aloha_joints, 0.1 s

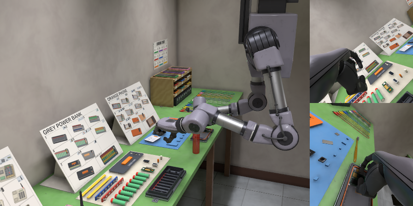R joints -10 -2 90 -36 -93 112, 292 -366 11, -1 0 -100, -33 -94 0, 6, tips 15 31 109, 22 61 110, 5 43 71, -11 40 63, -27 39 56. L joints -21 15 129 36 -42 -22, 428 230 203, 45 -21 -87, -79 36 -50, 10, tips 16 -29 108, 22 -64 110, 5 -43 74, -11 -40 66, -27 -37 59. Torso joints 682. Base. Camera 144 1484 758, 23 -93 -30, -97 -23 -2
[-0.374, 0.259, 2.255, 0.622, -0.737, -0.382, 0.11, 0.016, -0.029, 0.108, 0.022, -0.064, 0.110, 0.005, -0.043, 0.074, -0.011, -0.040, 0.066, -0.027, -0.037, 0.059, -0.177, -0.032, 1.564, -0.634, -1.624, 1.946, 0.06, 0.015, 0.031, 0.109, 0.022, 0.061, 0.110, 0.005, 0.043, 0.071, -0.011, 0.040, 0.063, -0.027, 0.039, 0.056, 0.682, 0.000, 0.000, 0.000]

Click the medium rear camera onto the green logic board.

[-0.374, 0.259, 2.255, 0.622, -0.737, -0.382, 0.11, 0.015, -0.028, 0.108, 0.023, -0.064, 0.110, 0.005, -0.043, 0.074, -0.012, -0.040, 0.065, -0.027, -0.038, 0.059, -0.178, -0.031, 1.564, -0.634, -1.624, 1.946, 0.06, 0.015, 0.032, 0.109, 0.021, 0.061, 0.110, 0.005, 0.043, 0.074, -0.011, 0.040, 0.066, -0.027, 0.038, 0.059, 0.682, 0.000, 0.000, 0.000]
